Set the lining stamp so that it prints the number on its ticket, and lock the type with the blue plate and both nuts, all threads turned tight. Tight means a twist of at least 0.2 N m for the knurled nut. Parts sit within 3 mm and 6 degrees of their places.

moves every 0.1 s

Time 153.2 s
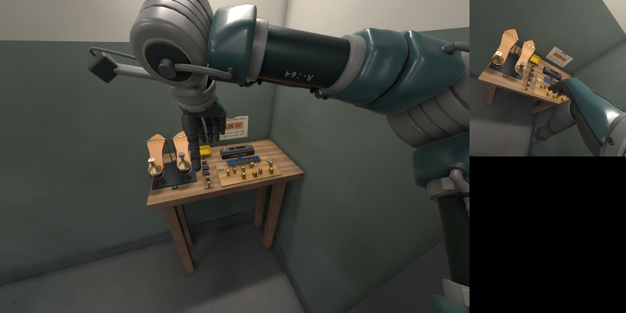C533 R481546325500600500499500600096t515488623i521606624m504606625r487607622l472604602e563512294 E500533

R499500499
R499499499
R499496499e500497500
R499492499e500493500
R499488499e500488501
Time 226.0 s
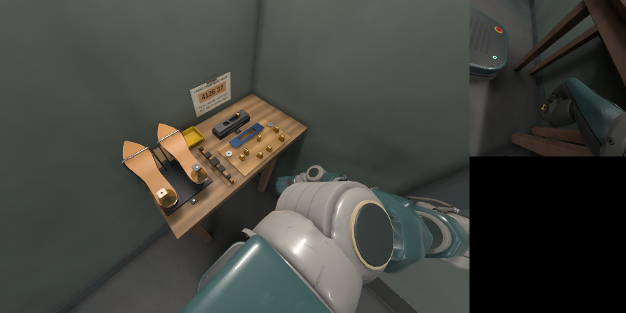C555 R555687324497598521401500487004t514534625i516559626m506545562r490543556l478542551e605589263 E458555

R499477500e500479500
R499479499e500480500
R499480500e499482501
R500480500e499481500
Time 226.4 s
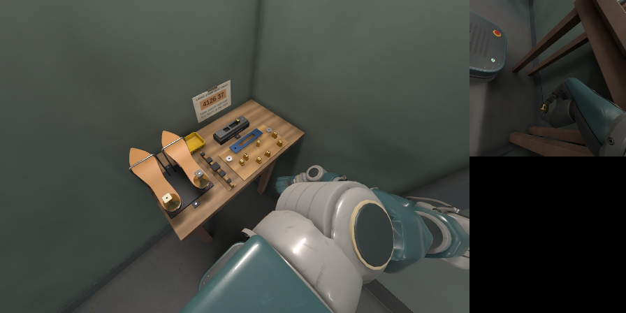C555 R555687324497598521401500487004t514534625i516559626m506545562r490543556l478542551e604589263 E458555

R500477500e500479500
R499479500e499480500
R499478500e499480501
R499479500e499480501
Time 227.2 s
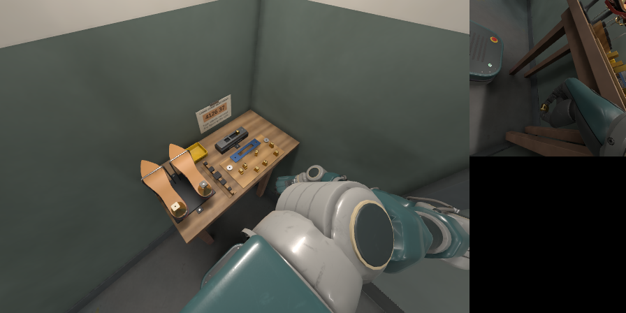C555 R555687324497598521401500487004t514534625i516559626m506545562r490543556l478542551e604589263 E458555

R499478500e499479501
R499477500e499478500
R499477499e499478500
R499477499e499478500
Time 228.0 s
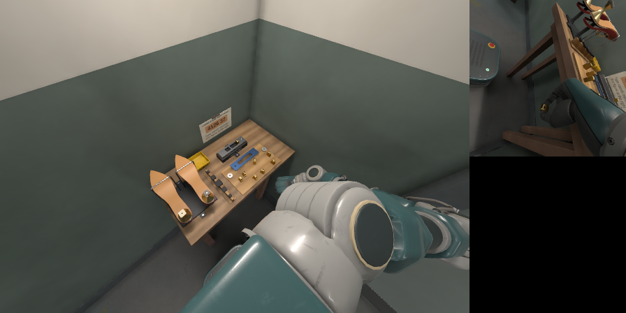C555 R555687324497598521401500487004t514534625i516559626m506545562r490543556l478542551e604589263 E458555

R499478500e499480500
R499477499e499479500
R499476499e500478501
R499479500e499480501
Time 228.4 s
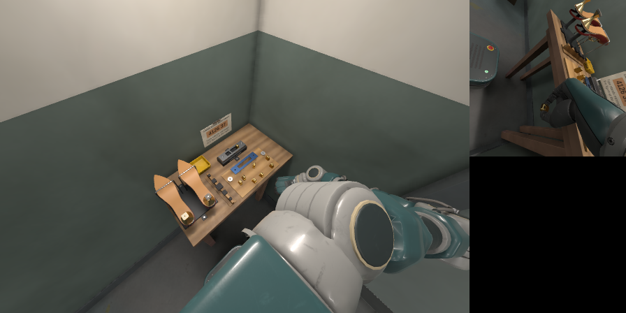C555 R555687324497598521401500487004t514534625i516559626m506545562r490543556l478542551e604589262 E458555

R499480500e499481501
R499481500e498482501
R499483500e498483501
R499487500e498487501
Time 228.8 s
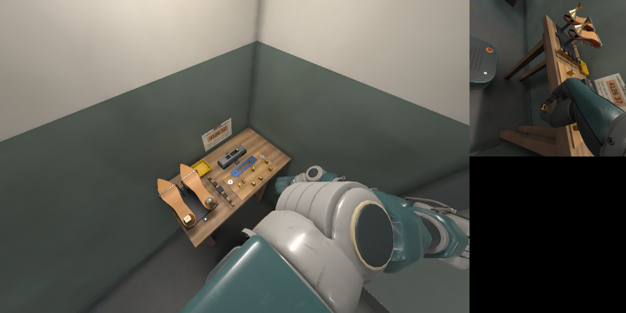C555 R555689324497598521401500487004t514534625i516559626m506545562r490543556l478542551e604590263 E458555

R499491499e499492501
R499494499e500496501
Re500499501
hold
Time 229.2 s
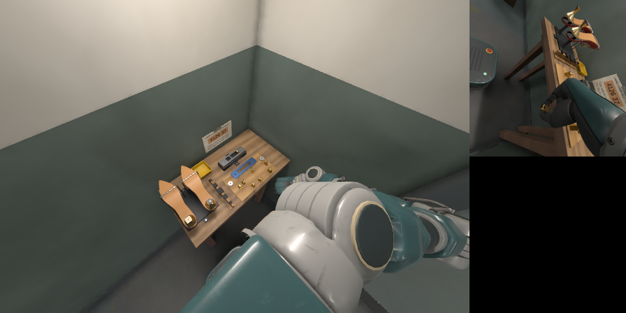C555 R555689324497598521401500487004t514534625i516559626m506545562r490543556l478542551e604590263 E458555

R499499500
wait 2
R499498500499501500500
R499495500498502500500
R498489501495504501500
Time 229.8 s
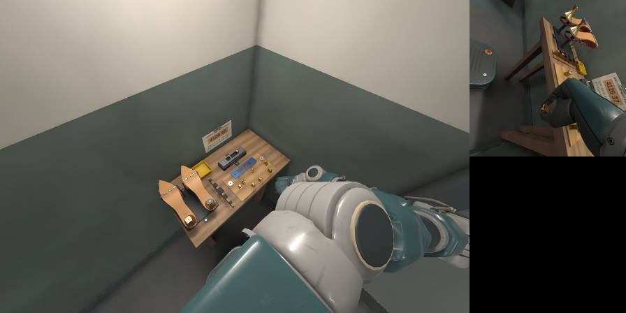C555 R555688324497598519401499489004t514534625i516559626m506545562r490543556l478542551e604589263 E458555

R496483502491506503500e501497502
R493478505487509504500e498504500
R490476507484512505500e496508500
R487478509483513506500e496507508
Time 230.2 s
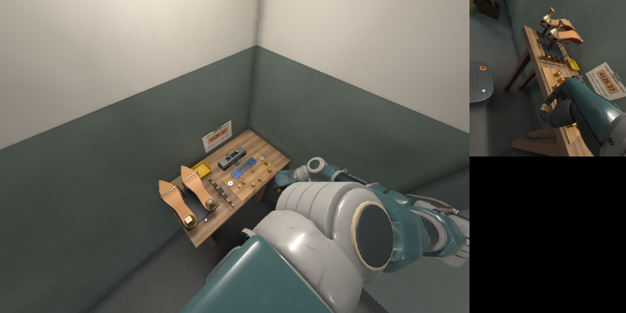C555 R552679325492600500400492504004t514534625i516559626m506545562r490543556l478542551e604590263 E458555

R484481511482514506500
R480485514482514506500
R478489515482514506500
R477493516482513506500
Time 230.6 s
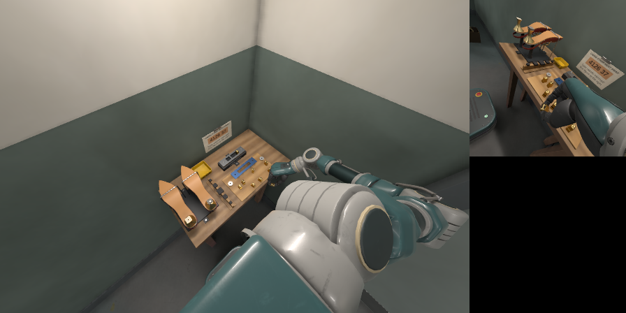C555 R544674330481596477404488526004t514534625i516559626m506545562r490543556l478542551e602591271 E458555

R475496517482513506500
R474499518482514506500
R474502519482514505500e485513526
R474504520483514505500e483515526
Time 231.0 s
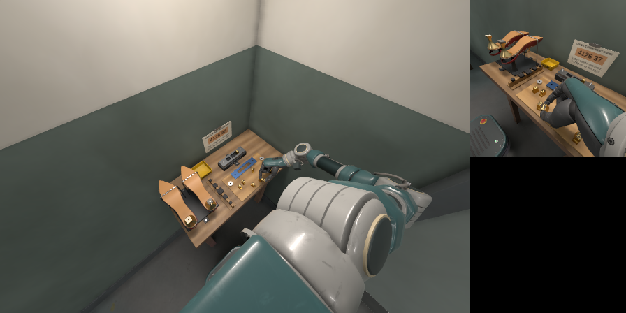C555 R533674337468585458412490547004t514534625i516559626m506545562r490543556l478542551e597596281 E458555

R474506521483514506500e479518524
R476509520483513506500
R478510520483513506500
R482510517486511505500
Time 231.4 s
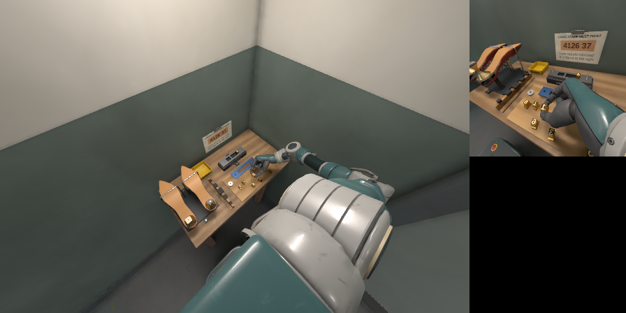C555 R523677345452569446423497564004t514534625i516559626m506545562r490543556l478542551e588604290 E458555

R487508513489509503500
R493505507494505502500
R496503502497503501500
R499501500
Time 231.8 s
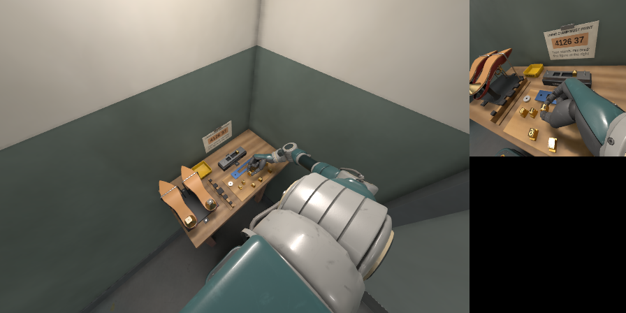C555 R520679348446563444428501569004t514534625i516559626m506545562r490543556l478542551e583608293 E458555

hold
hold
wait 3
R499499498
R500498497
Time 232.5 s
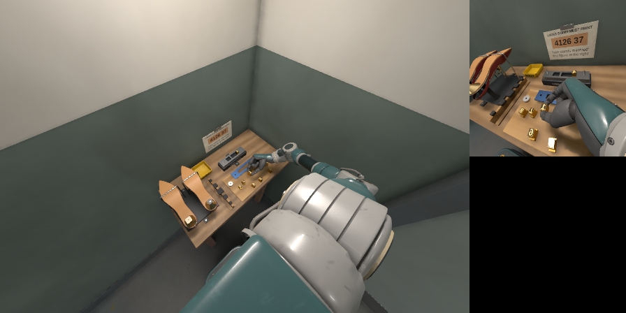C555 R520679348447563444428501569004t514534625i516559626m506545562r490543556l478542551e583608293 E458555

hold
R500499498
hold
hold
R499504499
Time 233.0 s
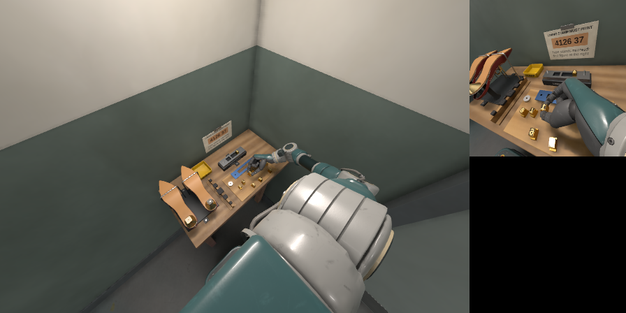C555 R520679348447563444428501569004t514534625i516559626m506545562r490543556l478542551e583608292 E458555

R499509498
R499511498
R500511499
R500510499
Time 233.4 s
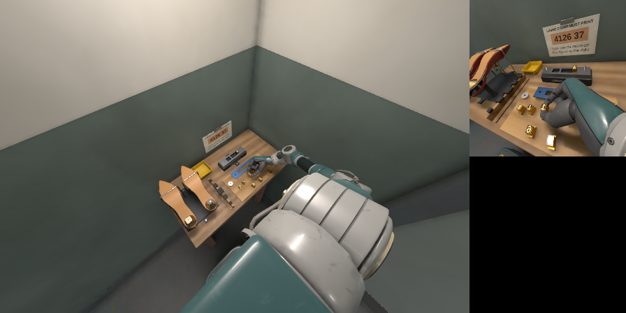C555 R520684348447563444428501569004t514534625i516559626m506545562r490543556l478542551e580611293 E458555

R500509499
R500505499
hold
hold
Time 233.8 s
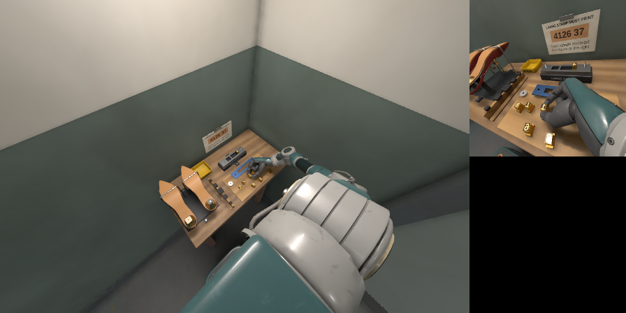C555 R520686348447563444428501569004t514534625i516559626m506545562r490543556l478542551e578612293 E458555

Rt503514495i502488496
hold
R499500498
R500502498t502514496
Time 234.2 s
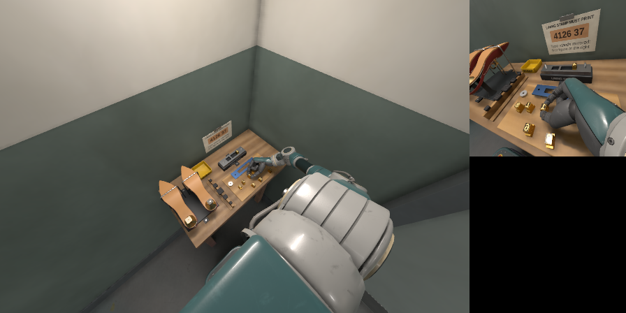C555 R520687348447563444428501569004t515534624i516560626m506545562r490543556l478542551e578612293 E458555

R500503499
R500502499
R499502499
R500502498
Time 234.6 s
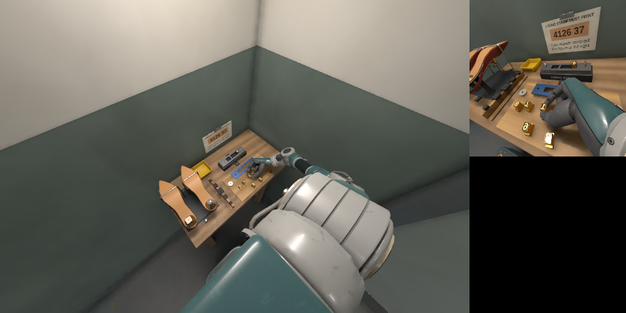C555 R520688348447563444428501569004t515534624i516560626m506545562r490543556l478542551e577613293 E458555

R500501499
R500501499
hold
R500499499
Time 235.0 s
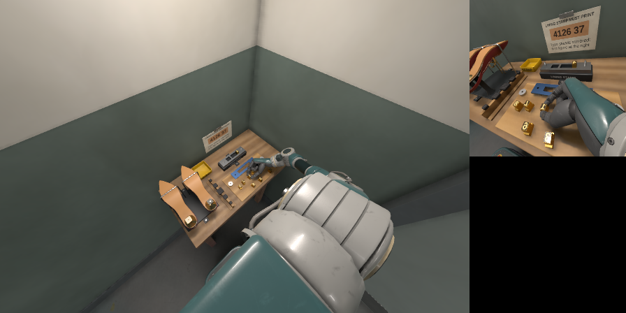C555 R520688348447563444428500569004t515534624i516559626m506545562r490543556l478542551e576613294 E458555

Rt501516495i502486496
Ri502486495
hold
hold
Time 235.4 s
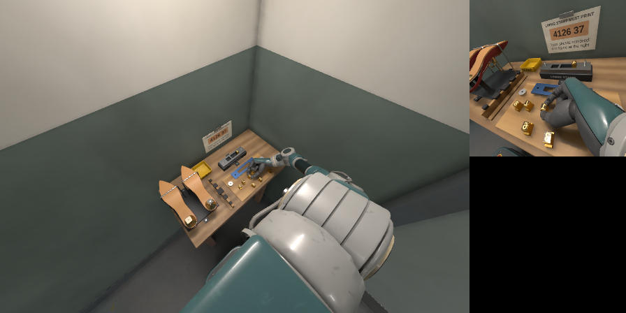C555 R520688348447563444428501569003t515534624i516560626m506545562r490543556l478542551e577613294 E458555

hold
Rt501514496i502487496
Rt501506498i501494498
Rt500499500i500501500
hold
Rt500499500i500501500
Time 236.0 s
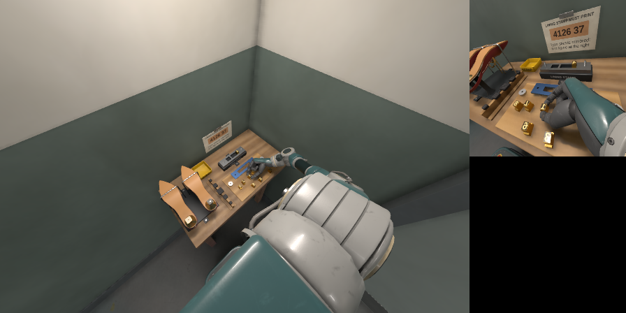C555 R520688348447563444428501569006t515532625i516561626m506545562r490543556l478542551e577613294 E458555

Rt500498500i500502500
Rt500496500i499504500
R499499498t500495500i499505500m500499505r500498504l500499504
Rm500499504r500499503l500499503
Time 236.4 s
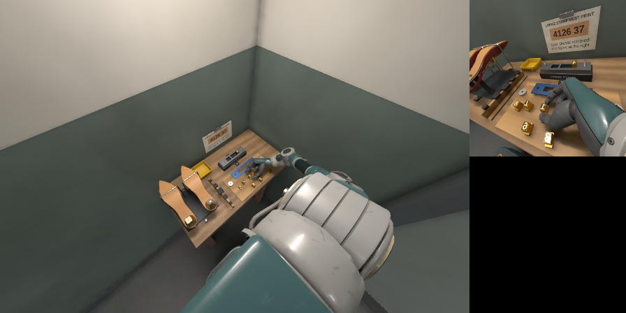C555 R520688348447563444428501569013t514528625i515566626m506544565r490542558l478541553e577613293 E458555

Rt500499500m500499507r500498506l501498505
Rm500500505r500500504l500500503
Ri500499500m500501505r500500504l500500503
Rm500500504r500500503
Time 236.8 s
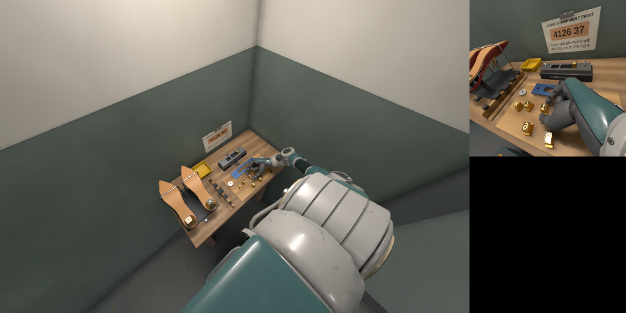C555 R520688348447564444428500569013t514527625i515567626m507544571r490541563l478540557e577613293 E458555

R500498499m500500505r500500504l501500502
R499495499m499500506r500499504
R499493498501500499500m499500505
R499493498504500496500m500500501r500499500l500499501
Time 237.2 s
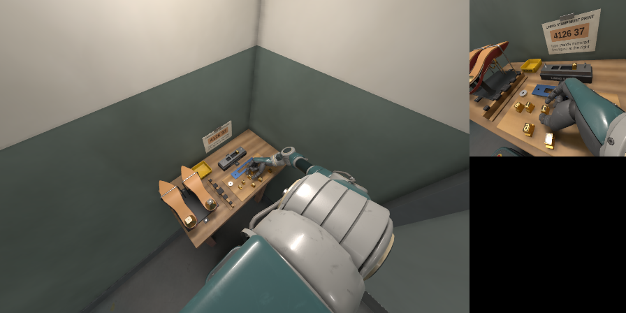C555 R520686348447565445428501569013t514527625i515567626m506543577r490540567l479540559e578612293 E458555

R499491497509500491500m500500498r500500499
R498488497514500486500
R497486496518500483500
R496487496520500481500i500499500m500500499
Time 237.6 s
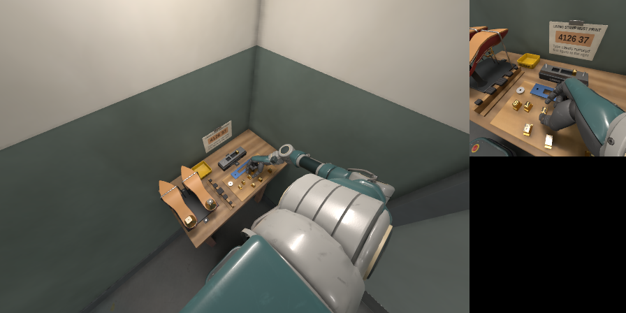C555 R520683348463584461428501570012t514527625i515566626m506544575r490540566l478539559e588604289 E458555

R496490496519500482500t500499500i500500499
R496493496517500484500e516459520
R495496496515500486500e509460527
R495497496512499489500i500501500e504477516
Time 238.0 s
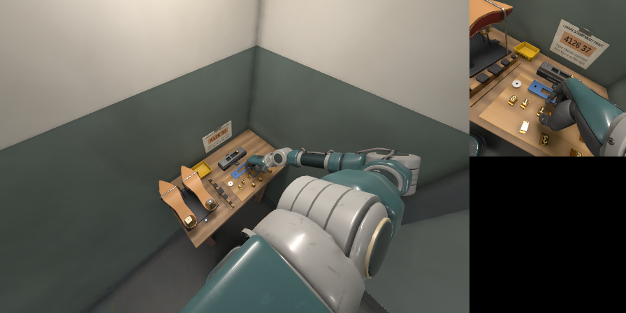C555 R519681347484597482428501569013t514527625i515566625m506544574r490540566l478539559e596587297 E458555

R494498496510499491500e502505492
R496499496510500491500e501524473
R498499496510501491500e498531467
R499499497509500492500e496526472
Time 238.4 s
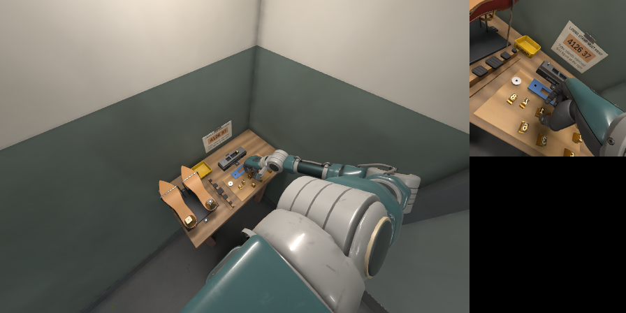C555 R518680347496600495428500570013t514527625i515566625m506544574r490540566l478539559e596594289 E458555

R499500499507500494500
R498500500504500496500
hold
hold
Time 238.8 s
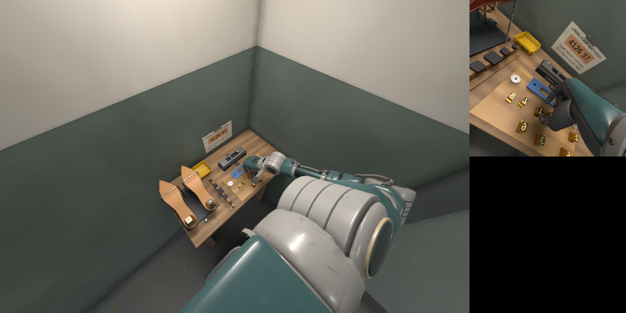C555 R518681347500600500428500569013t514527625i515566625m506544574r490540566l478539559e595599283 E458555

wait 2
R500500499
R500501499
R501505499500499500500
R500508500
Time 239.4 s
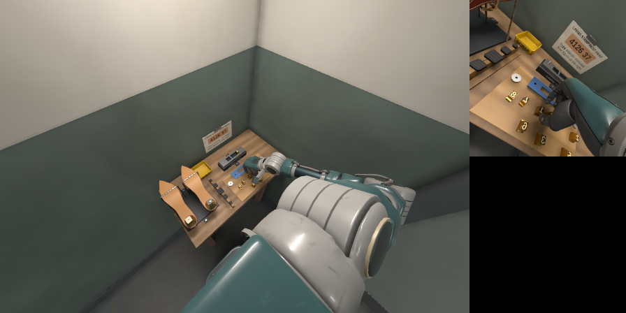C555 R519682347500600500427500569013t514527625i515566625m506544574r490540566l478539559e595599283 E458555

R500511500
R499512500
R499510499
R500506499t501504500i500499501
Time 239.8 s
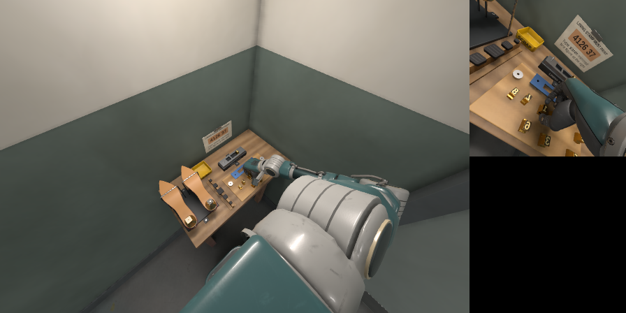C555 R519686347500600500427500569013t514527625i515566625m506544574r490540566l478539559e593601284 E458555

R500503499t501506500i500496501
Rt500506500i500495500
Rt500506500i501492500
R499499499t500505500i501493500
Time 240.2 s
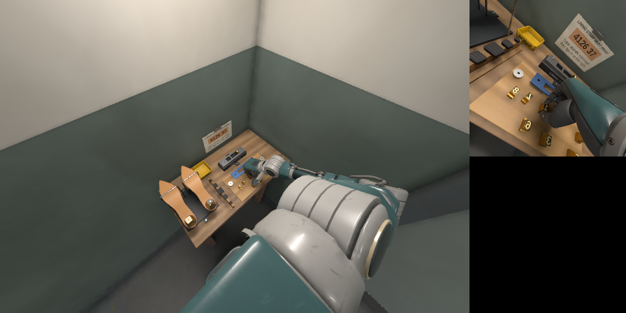C555 R519687347500600500427500569005t515533625i516561627m506544574r490540566l478539559e593602284 E458555

Rt500503499i500496499
Rt501507497i501493497m500500499r500500498l501500499
Rt501512496i501489496m500500497r500500497l501500497
R499499499t501513496i502489496r500500497
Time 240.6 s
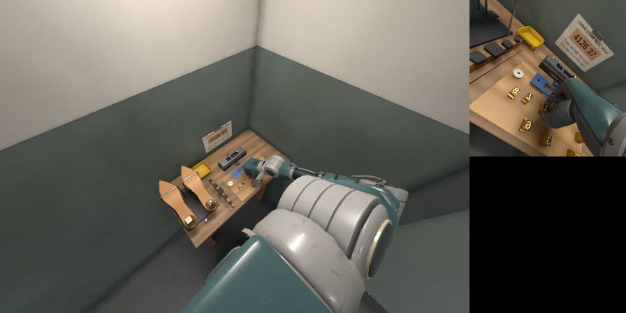C555 R519687347500600500427500569003t515533624i516560626m506544572r490540564l479539557e593602284 E458555

R499495499m500500497r500500497l501500497
R499489499m500500497r500500497
R499480501m500500497r500500497l500500498
R496474505m500500497r500500497l500500498
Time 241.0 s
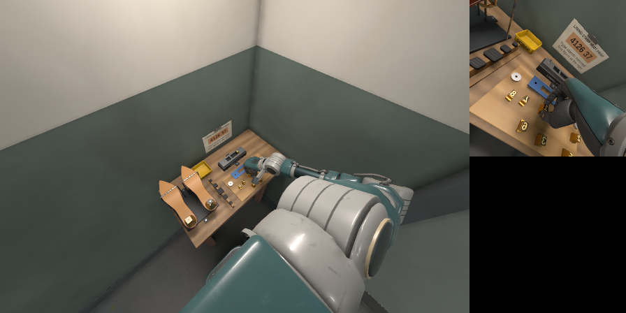C555 R518681347500600500427500569003t515534624i516560626m506544569r490540561l479539554e594600284 E458555

R490472516500501500500
R483474529500502500500m500500497r500501497l500501498
R477482540500503500500
R475492546500504500500t502512496m500500497
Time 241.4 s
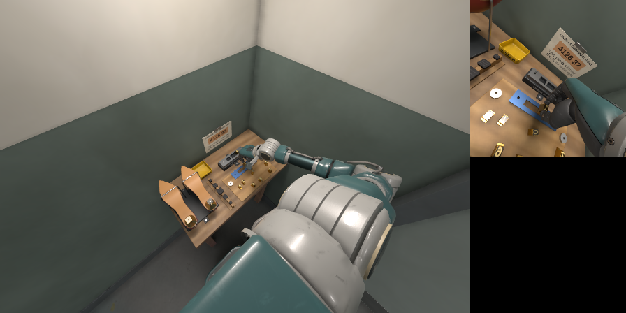C555 R511673360500600500430500571003t515534624i516560626m506544566r491541558l479540552e591599293 E458555

R474497548500505500500m500500497r499501499l500501499
R474498546500504500500
R477499538500503500500
R483499529501503500500t501511497m500501499r500501499l500501499
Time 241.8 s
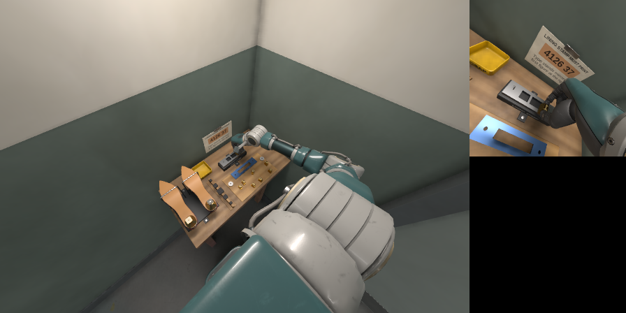C555 R502673378500600499433501575003t515534624i516560626m506544563r490542557l478541551e577605304 E458555

R491499516
R496500506
hold
R500501499
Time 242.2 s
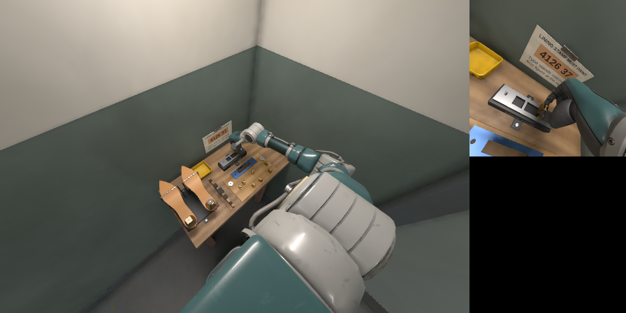C555 R500673381500600500434500575004t515534624i516560626m506545562r490542556l478542551e573607307 E458555

hold
hold
hold
R500499498501500501500
R501500496501501501500
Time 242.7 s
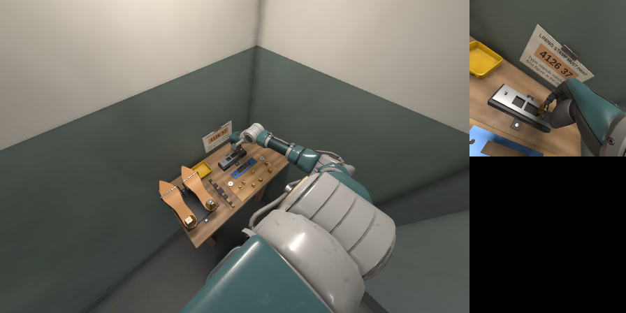C555 R500674382500600500434500575004t515534624i516560626m506545562r490542556l478542551e573607306 E458555

R501502496501501501500
R500504497
R500505498
R499505498
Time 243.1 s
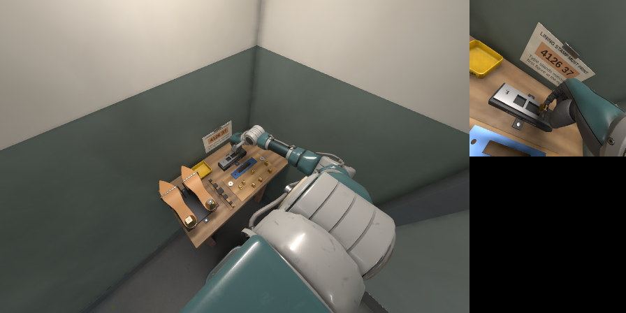C555 R500675381499600501435499576004t515534624i516560626m506545562r490542556l478542551e573608305 E458555

R499505499
R500505499
R501505499
R500504498
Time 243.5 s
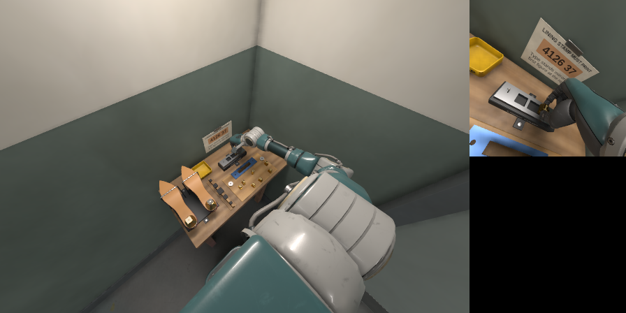C555 R500678381499600501435499576004t515534624i516560626m506545562r490542556l478542551e572609305 E458555

R500504498
R500504499
R500505499
R500505499
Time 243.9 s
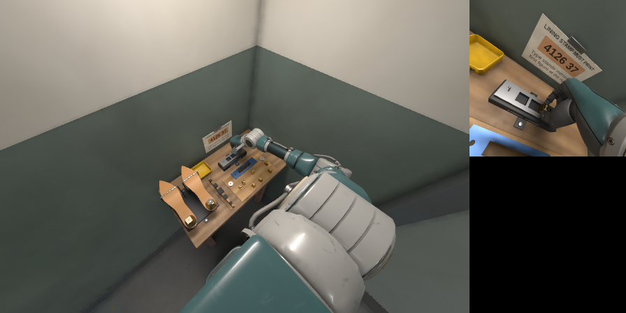C555 R500680381499600501435499576004t515534624i516560626m506545562r490542556l478542551e571610305 E458555

R500503499
R500502499501500500500
hold
hold
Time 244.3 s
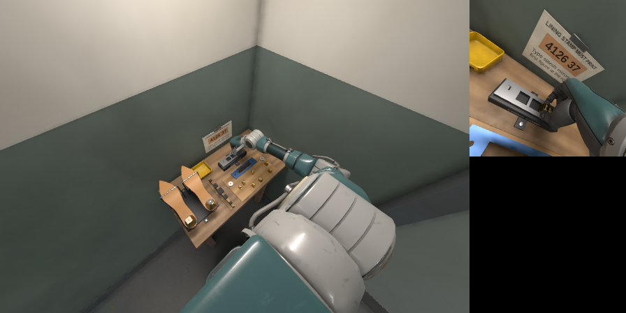C555 R500682381499600502435498576004t515534624i516560626m506545562r490542556l478542551e571610304 E458555

hold
Rt501507498i501492498r500501500
Rt500502500i500498500r500501500
Rt500499500i500501500r500499500
Rt500499500i500501500r500499500
